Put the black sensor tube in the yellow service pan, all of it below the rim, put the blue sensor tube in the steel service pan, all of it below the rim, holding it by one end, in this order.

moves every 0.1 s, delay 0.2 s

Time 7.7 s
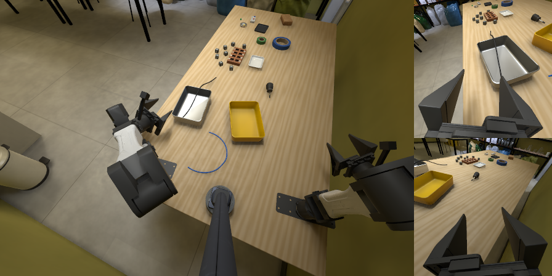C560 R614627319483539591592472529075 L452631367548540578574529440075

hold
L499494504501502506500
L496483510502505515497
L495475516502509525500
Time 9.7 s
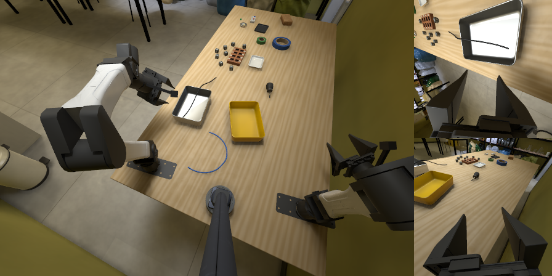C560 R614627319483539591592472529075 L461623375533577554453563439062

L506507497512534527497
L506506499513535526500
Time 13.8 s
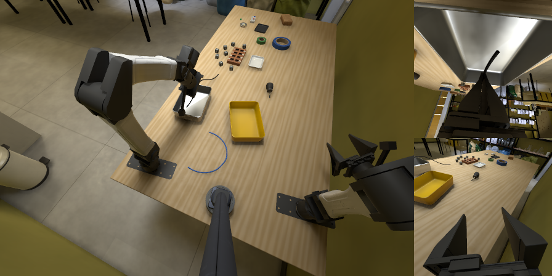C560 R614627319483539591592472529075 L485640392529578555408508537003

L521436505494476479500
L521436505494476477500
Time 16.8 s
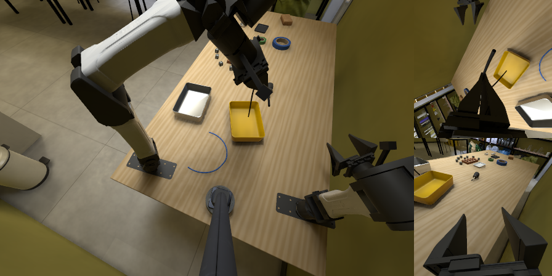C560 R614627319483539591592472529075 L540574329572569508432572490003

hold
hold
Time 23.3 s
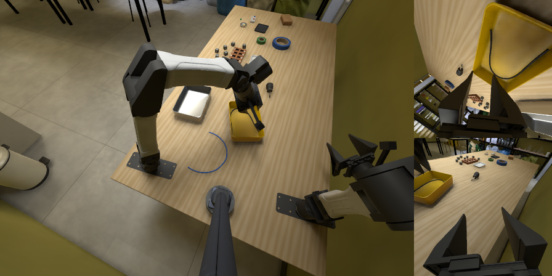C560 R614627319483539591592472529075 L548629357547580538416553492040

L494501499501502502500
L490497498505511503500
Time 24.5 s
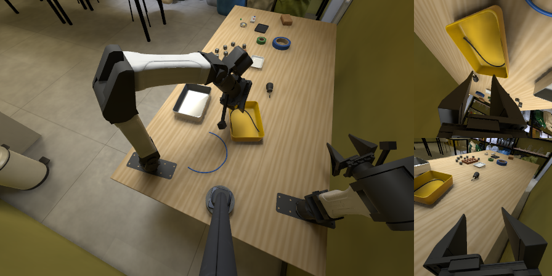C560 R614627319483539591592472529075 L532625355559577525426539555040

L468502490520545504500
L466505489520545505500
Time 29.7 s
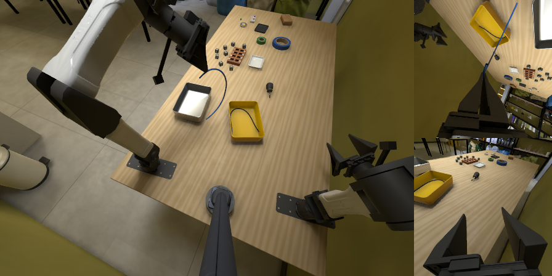C560 R614627319483539591592472529075 L499578359579561512457539581002

L483492546478464497500
L484493544480467496500
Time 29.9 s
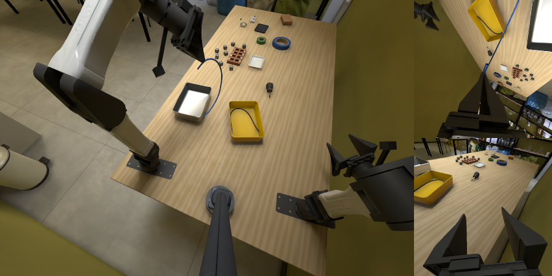C560 R614627319483539591592472529075 L497575366577561520445547568002

L487494536483472496500
L490495528486478496500
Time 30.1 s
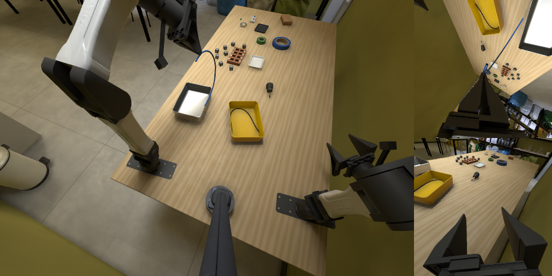C560 R614627319483539591592472529075 L494574373574562527435554554002

L493498516490485497500
hold
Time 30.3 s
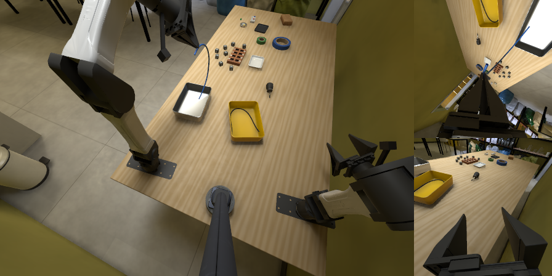C560 R614627319483539591592472529075 L492572379571562533430558541002

L498501501
hold
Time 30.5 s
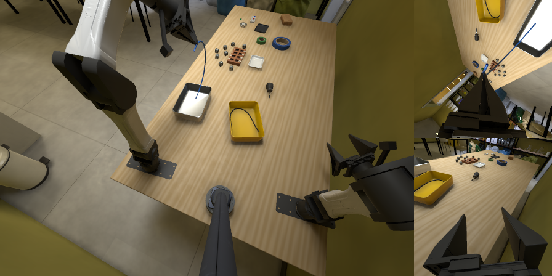C560 R614627319483539591592472529075 L491572382570563535428561533002

hold
hold
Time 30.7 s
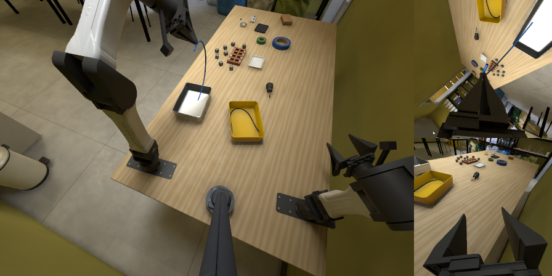C560 R614627319483539591592472529075 L491572382569563535428562531002

hold
hold
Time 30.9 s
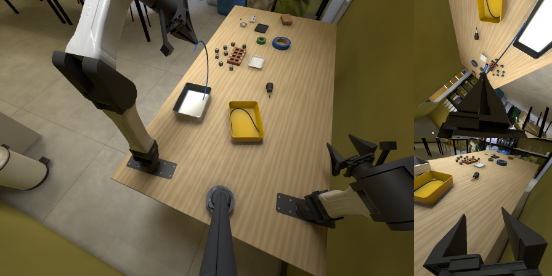C560 R614627319483539591592472529075 L491572382569563535428562531002

hold
hold
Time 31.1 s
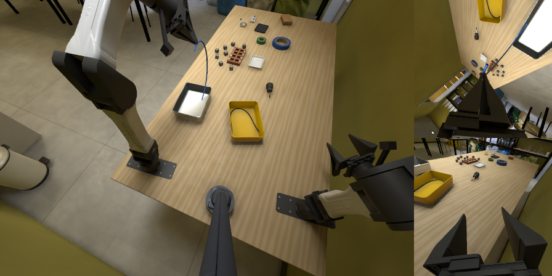C560 R614627319483539591592472529075 L491572382569563535428562531002

hold
hold
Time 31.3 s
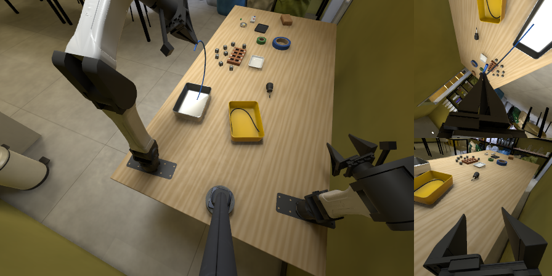C560 R614627319483539591592472529075 L491572382569563535428562531002

hold
hold
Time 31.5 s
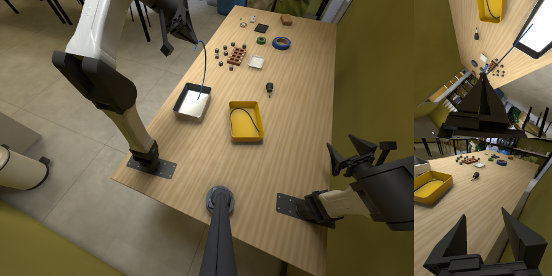C560 R614627319483539591592472529075 L491572382569563535428562531002

hold
hold
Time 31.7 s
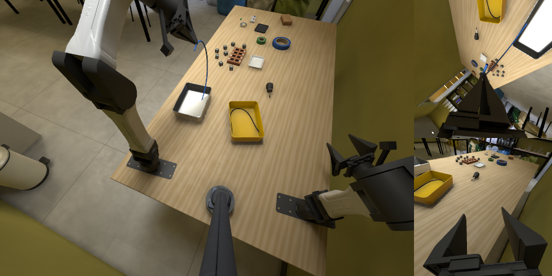C560 R614627319483539591592472529075 L491572382569563535428562531002

hold
hold
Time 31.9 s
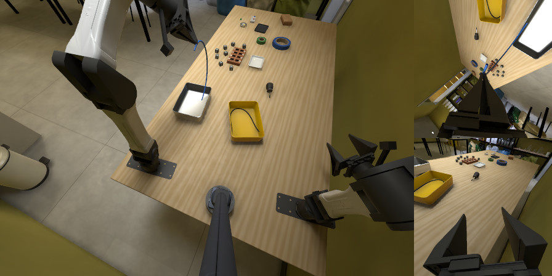C560 R614627319483539591592472529075 L491572382569563535428562531002

hold
hold
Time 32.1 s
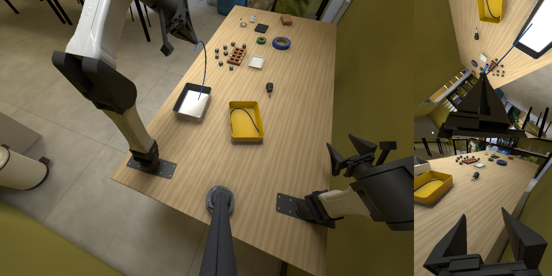C560 R614627319483539591592472529075 L491572382569563535428562531002

hold
hold
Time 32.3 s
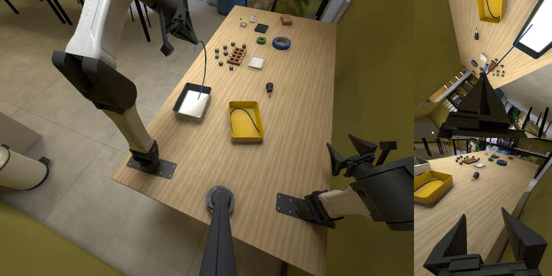C560 R614627319483539591592472529075 L491572382569563535428562531002

hold
hold
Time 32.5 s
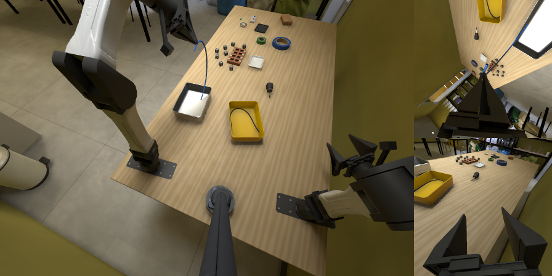C560 R614627319483539591592472529075 L491572382569563535428562531002

hold
hold
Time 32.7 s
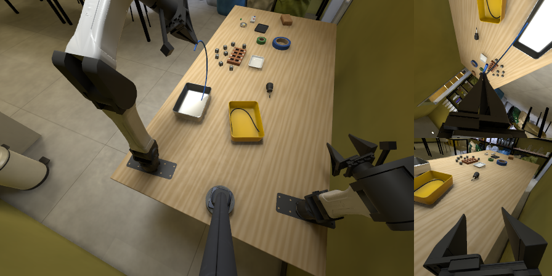C560 R614627319483539591592472529075 L491572382569563535428562530002

hold
hold
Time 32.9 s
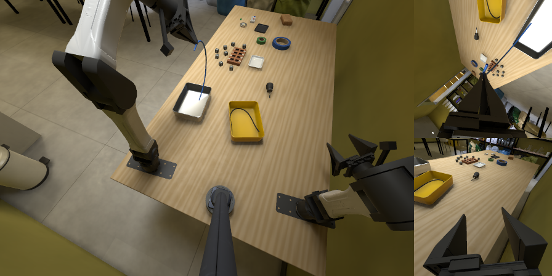C560 R614627319483539591592472529075 L491572382569563535428562530002

hold
hold
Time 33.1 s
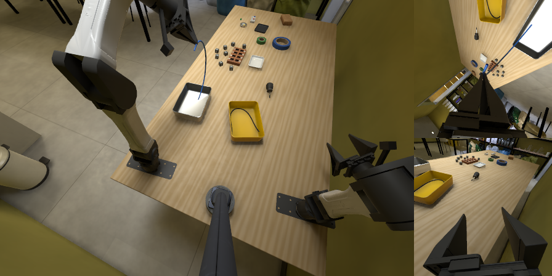C560 R614627319483539591592472529075 L491572382569563535428562530002

hold
hold
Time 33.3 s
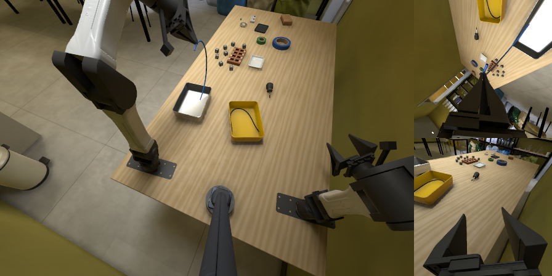C560 R614627319483539591592472529075 L491572382569563535428562530002

hold
hold
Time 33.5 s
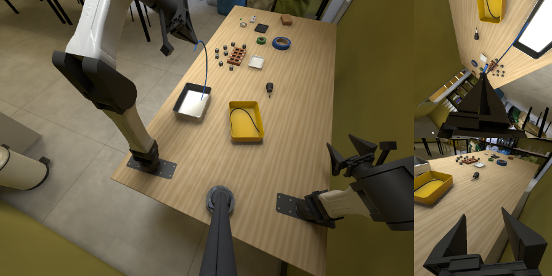C560 R614627319483539591592472529075 L491572382569563535428562530002

hold
hold
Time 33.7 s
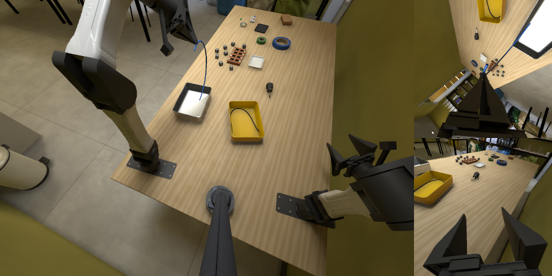C560 R614627319483539591592472529075 L491572382569563535428562530002

hold
hold
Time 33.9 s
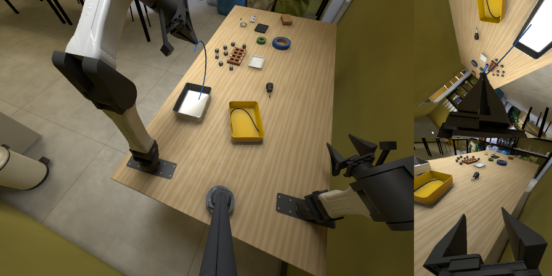C560 R614627319483539591592472529075 L491572382569563535428562530002

hold
hold
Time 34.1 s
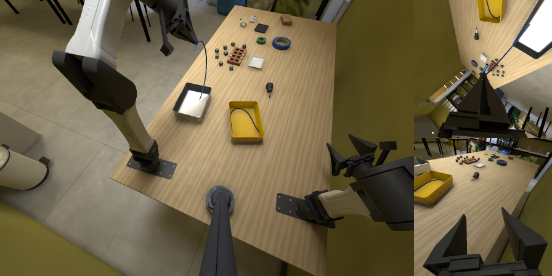C560 R614627319483539591592472529075 L491572382569563535428562530002

hold
hold
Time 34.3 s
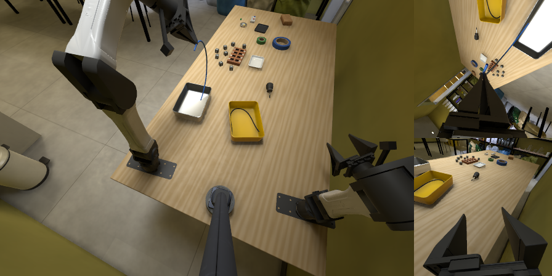C560 R614627319483539591592472529075 L491572382569563535428562530002

hold
hold
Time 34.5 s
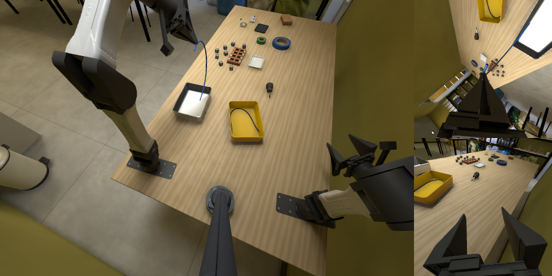C560 R614627319483539591592472529075 L491572382569563535428562530002

hold
hold
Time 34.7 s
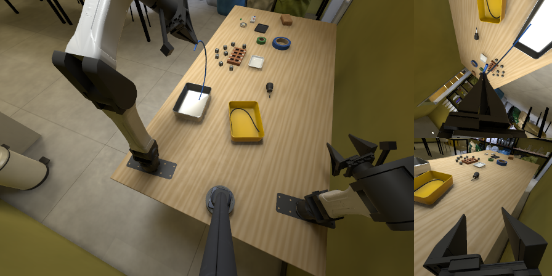C560 R614627319483539591592472529075 L491572382569563535428562530002

hold
hold
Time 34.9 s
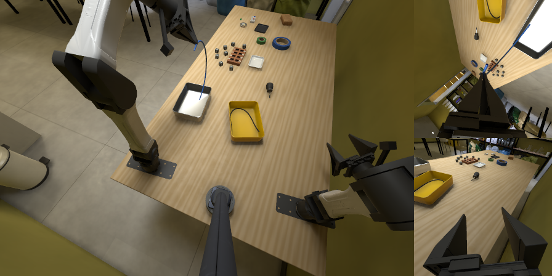C560 R614627319483539591592472529075 L491572382569563535428562530002

hold
hold
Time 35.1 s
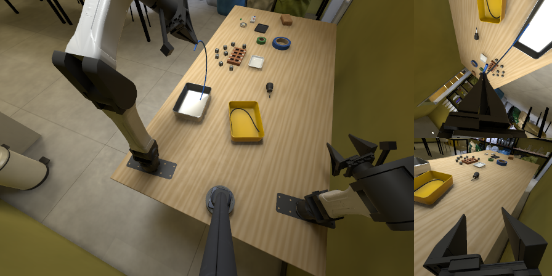C560 R614627319483539591592472529075 L491572382569563535428562530002

hold
hold
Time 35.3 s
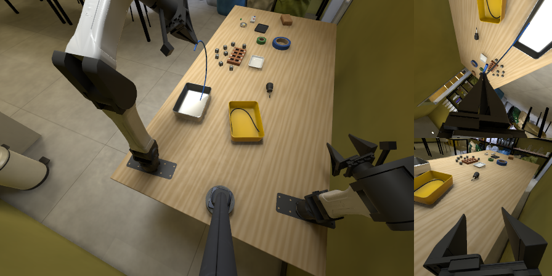C560 R614627319483539591592472529075 L491572382569563535428562530002

hold
hold
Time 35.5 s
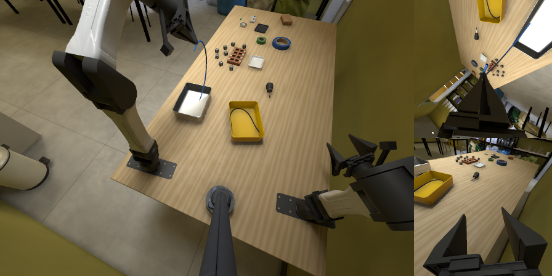C560 R614627319483539591592472529075 L491572382569563535428562530002

hold
hold
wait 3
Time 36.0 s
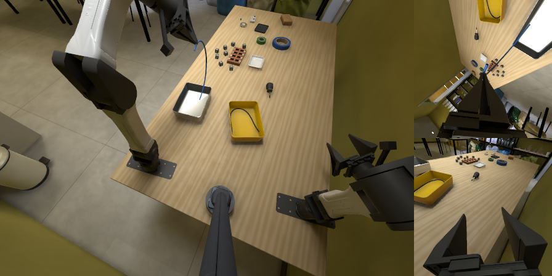C560 R614627319483539591592472529075 L491572382569563535428562530002

hold
hold
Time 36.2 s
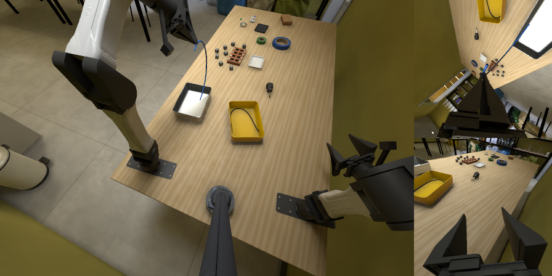C560 R614627319483539591592472529075 L491572382569563535428562530002

L498503500499498502500
L493513498501497509500
L487526497504495518500
L482540496507494527500
L480551498509493534500
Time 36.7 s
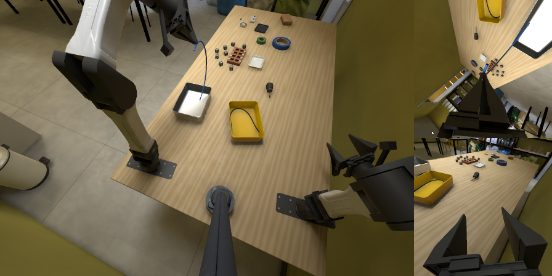C560 R614627319483539591592472529075 L491572382569563535427562530002

L481559503511493537500
L483562508512493539500
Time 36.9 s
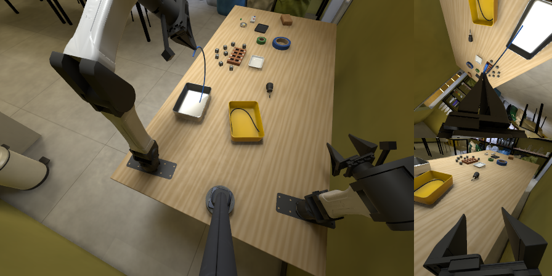C560 R614627319483539591592472529075 L490577380562569536422555529002

L484557513515492539500
L483550516518491538500
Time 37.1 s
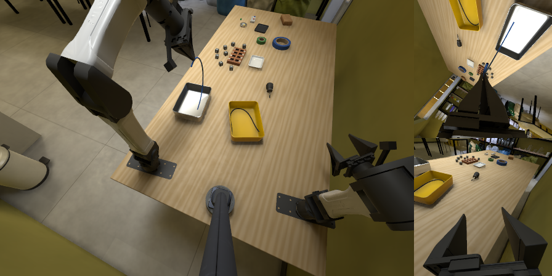C560 R614627319483539591592472529075 L489586378550578538414541530002

L482546517520491538500
L480545517520491537500
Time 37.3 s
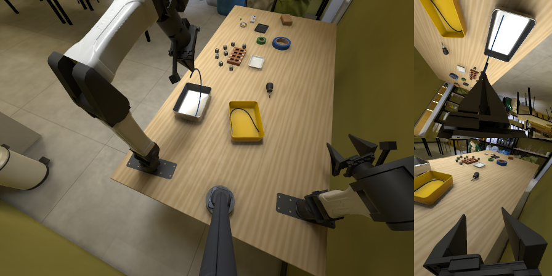C560 R614627319483539591592472529075 L488596376535584540408524530002

L479547516518492535500
L478549516516494532500
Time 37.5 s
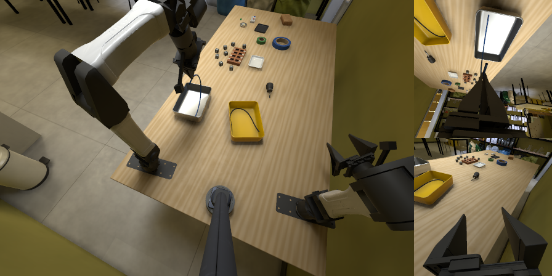C560 R614627319483539591592472529075 L487604377519587546405505530002

L479550517512496526500
L482548519508499520500
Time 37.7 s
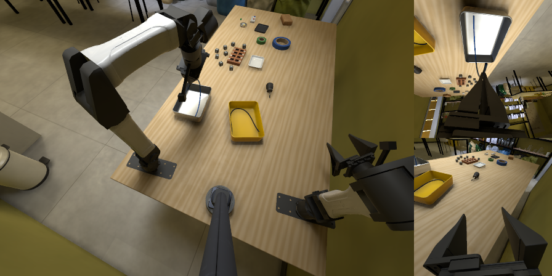C560 R614627319483539591592472529075 L484612377503585552405486529002

L486544519505502514500
L490540519502504508500
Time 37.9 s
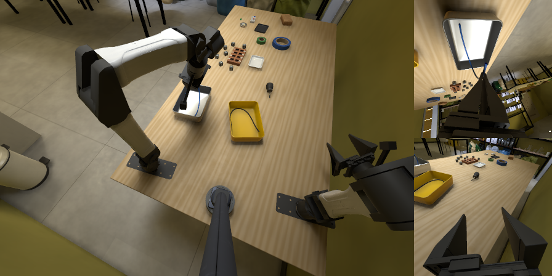C560 R614627319483539591592472529075 L481621377489583555408470526002

L495538516501505503500
L499535514499506498500
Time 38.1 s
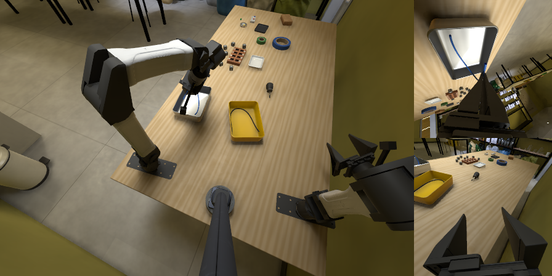C560 R614627319483539591592472529075 L478629379481581556411462526002

L505534512498506493500
L510533510497506489500
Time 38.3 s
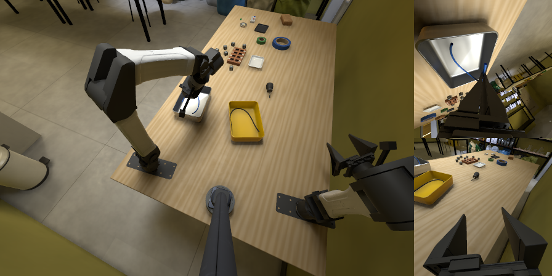C560 R614627319483539591592472529075 L476635381479581555413458527002

L513532509496506485500
L515530507495506483500
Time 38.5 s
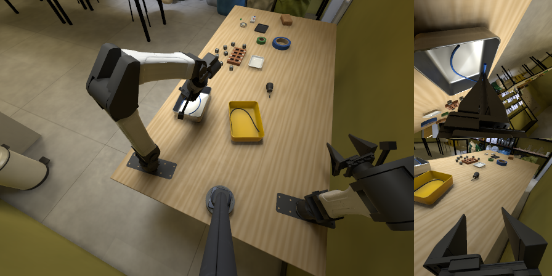C560 R614627319483539591592472529075 L474640382479581554414459529002

L516527506495505482500
L516525506495505482500
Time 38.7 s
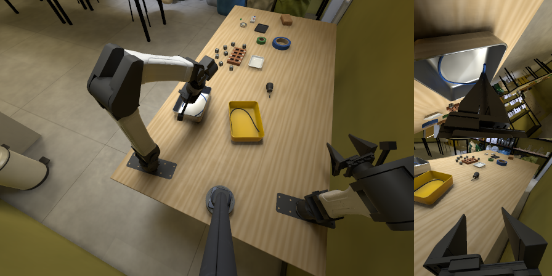C560 R614627319483539591592472529075 L474645382484583553412463531002

L514518505
hold
